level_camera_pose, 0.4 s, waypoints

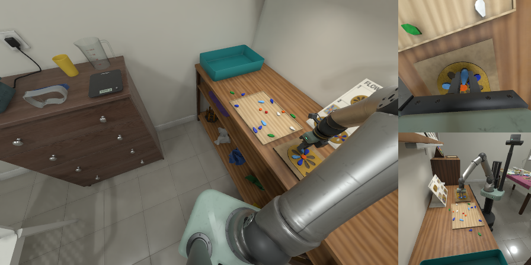R 526 600 320, 0 100 0, 98 0 18, 18. Base. Camera 640, 0 82 57, 100 0 0
R632650330500600500598500518018 B500500500

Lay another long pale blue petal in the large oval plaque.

R631653330500600500599500517014
